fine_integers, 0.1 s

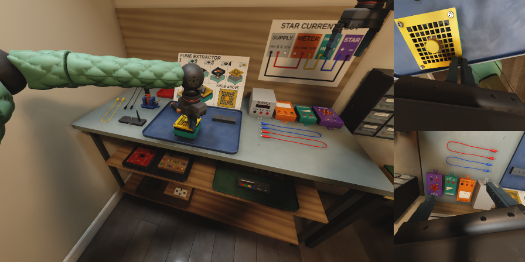R 672 -586 1147, 0 0 -100, 0 100 0, 110. L 660 -48 879, 0 0 -100, -75 -66 0, 8. Camera 147 -13 1260, 78 -8 -62, -11 -99 0
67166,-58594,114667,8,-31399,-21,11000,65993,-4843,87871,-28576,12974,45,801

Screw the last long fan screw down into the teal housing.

67162,-58588,114652,7,-31387,-25,11000,65999,-4906,87932,-26633,16590,62,2311
